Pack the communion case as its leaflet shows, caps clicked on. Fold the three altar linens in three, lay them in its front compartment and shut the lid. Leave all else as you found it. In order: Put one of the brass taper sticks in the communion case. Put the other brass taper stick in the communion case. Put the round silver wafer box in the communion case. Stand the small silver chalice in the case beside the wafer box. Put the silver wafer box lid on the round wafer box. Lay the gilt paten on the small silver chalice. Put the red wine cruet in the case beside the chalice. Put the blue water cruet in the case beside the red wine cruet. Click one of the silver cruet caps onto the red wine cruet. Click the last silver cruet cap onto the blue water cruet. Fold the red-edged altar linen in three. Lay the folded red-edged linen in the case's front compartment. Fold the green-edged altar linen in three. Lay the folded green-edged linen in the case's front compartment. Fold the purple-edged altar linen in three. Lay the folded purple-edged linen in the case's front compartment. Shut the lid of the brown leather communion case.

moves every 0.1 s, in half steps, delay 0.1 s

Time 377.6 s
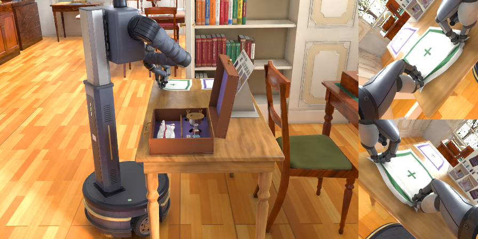C523 R470683819499600500597501523000t516539625i525549625m506550626r490543556l478542551e505626759 L473683862500600500406500535000t517459625i523444624m507449626r490457556l478458551e375616870

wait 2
R502502500e496512492 L500504500
R504496498e496516488 L502498500
R506490498e500512490 L504490500
R508482498e502506492 L508482500
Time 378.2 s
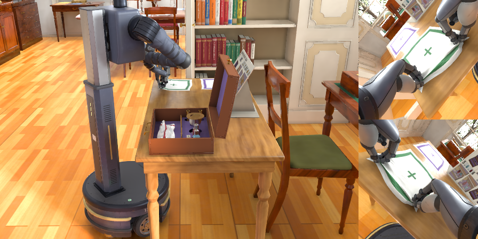C523 R471682819499600500597501523000t515539625i525549625m506550626r490543556l478542551e504628757 L474683862500600500406500535000t518458625i523444624m507450626r490457556l478458551e375616870

R510478498e504504490 L510476500
R514476498e506506488 L514474498
R518476498t501514495e510502490 L518474498
R520478498 L520476500
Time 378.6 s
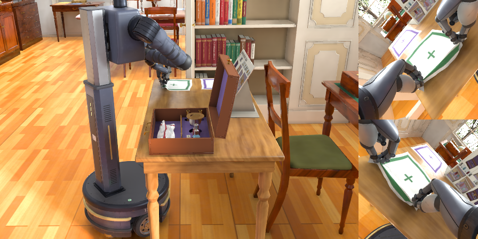C523 R474677818499600500597501523000t515540625i525549625m506550626r490543556l478542551e506629755 L477677861500600500406500535000t518457624i523444624m507450626r490457556l478458551e377616871

R522480498 L520480500m499507497
R520484498 L520484498
R516486498 L518488498
R512492498 L512492500
